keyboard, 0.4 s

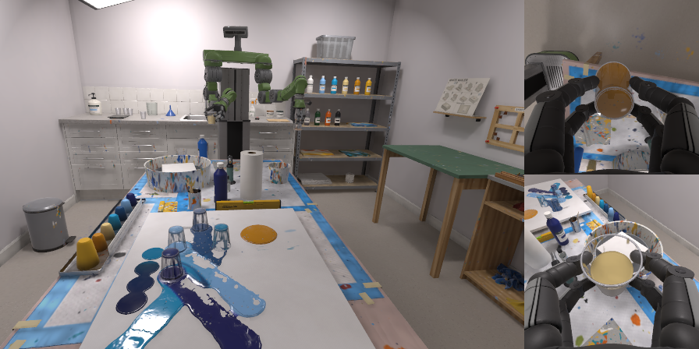R -300 214 1761, -35 50 -79, -92 0 40, 45, tips 18 -30 146, 18 31 146, -18 29 146, -18 -29 146. L 250 244 1941, 0 100 0, 28 0 -96, 36, tips 19 29 146, 18 -23 146, -18 -20 146, -18 26 146. Base. Camera 559, 1 31 95, 100 -3 0

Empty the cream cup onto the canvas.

R> a1 x15 L> a1 x15 B -31 -123 2.6
